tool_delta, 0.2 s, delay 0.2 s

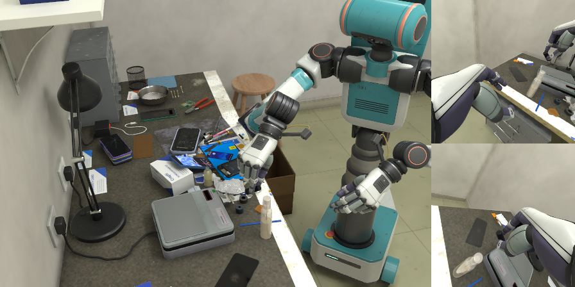R 72 709 862, -13 98 -16, -62 -21 -76, 0, tips 14 39 122, 16 66 123, 6 33 75, -8 30 69, -17 31 60. L 297 768 865, -68 68 28, 42 4 91, 47, tips 15 -17 121, 24 -80 123, 6 -78 123, -9 -31 78, -18 -32 70. Camera 909, -3 55 83, 100 5 0

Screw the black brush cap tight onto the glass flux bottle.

R425488483498529520500t500505498i500496499m500500500r499500498l500500502 L557522577499501499503t499502500i500500499m500498500r500500499l501500501
